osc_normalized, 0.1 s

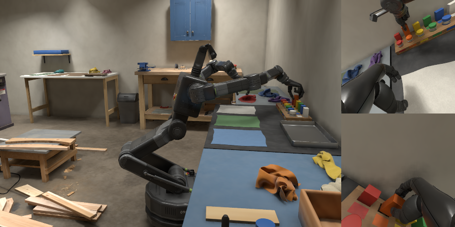R 783 -43 95, 20 -7 -98, 94 -28 21, 19, tips 15 27 124, 24 60 125, 6 62 126, -10 43 56, -22 42 51. L 460 117 102, 0 -9 -100, -100 0 0, 53, tips 14 -13 124, 23 -81 125, 6 -81 125, -10 -40 66, -21 -39 60. Base. Camera -144 -1909 459, 4 97 -24, 100 -5 -2

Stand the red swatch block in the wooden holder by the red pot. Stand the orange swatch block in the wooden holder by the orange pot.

[0.000, 0.000, 0.000, 0.000, 0.000, 0.000, 0.91, 0.000, 0.000, 0.000, 0.000, 0.000, 0.000, 0.000, 0.000, 0.000, 0.000, 0.000, 0.000, 0.000, 0.000, 0.000, 0.000, 0.000, 0.000, 0.000, 0.000, 0.000, -0.12, 0.000, 0.000, 0.000, 0.000, 0.000, 0.000, 0.000, 0.000, 0.000, 0.000, 0.000, 0.000, 0.000, 0.000, 0.000, 0.000, 0.000, 0.000]
